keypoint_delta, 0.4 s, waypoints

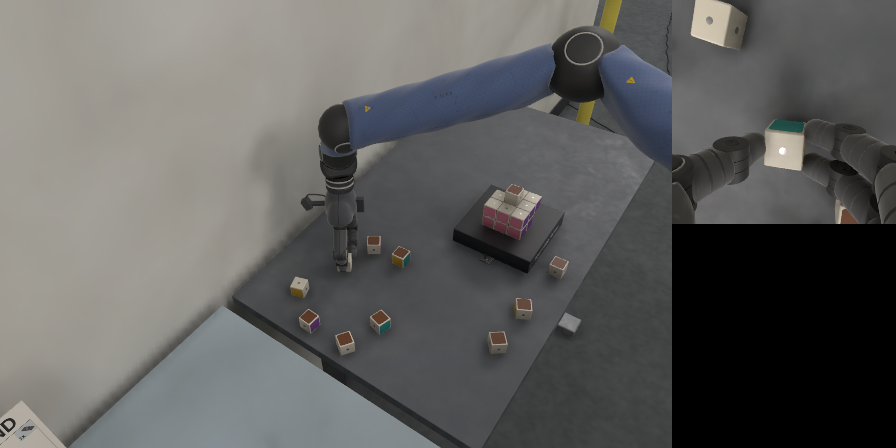R -58 968 889, -2 98 -22, 10 22 97, 28, tips 0 -25 176, 15 25 178, -15 26 178. Base. Camera 1013, -6 70 72, 100 8 0

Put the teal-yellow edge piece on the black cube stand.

R624421558487504519496497489t500507498i500494498m500494498 B500500500
